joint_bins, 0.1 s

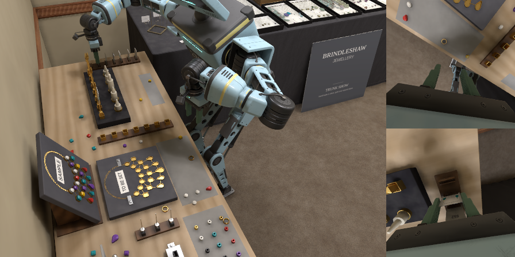R joints 137 74 -120 95 -86 78 -150, 474 -494 57, 0 0 -100, -19 -98 0, 49. L joints 126 73 -80 135 105 -101 73, 348 307 182, -1 0 -100, 16 -99 0, 48. Torso joints 393. Base. Camera 876 1131 1033, -39 -62 -68, -85 52 2

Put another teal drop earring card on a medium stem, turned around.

132 128 131 130 129 135 131 91 128 128 128 128 128 128 128 110 128 128 128 128
